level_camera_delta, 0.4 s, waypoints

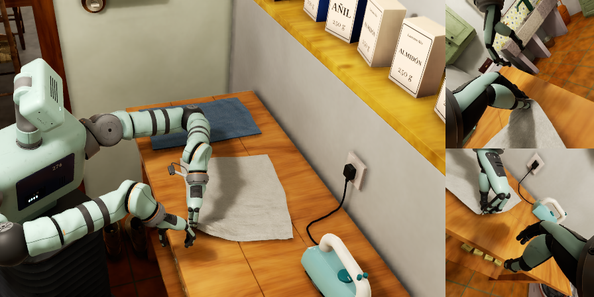R -90 970 901, 0 100 0, 99 0 11, 46, tips 13 10 105, 18 69 105, 4 68 105. L -49 1011 1013, 1 99 -16, -7 16 98, 0, tips 13 -31 106, 18 -41 105, 7 -42 107. Camera 1924, 2 59 81, 100 -4 0

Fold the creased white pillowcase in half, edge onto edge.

R500500500500500500499t500499500i500500500m500500500 L500500500499500500547t499522498i499472500m496474498
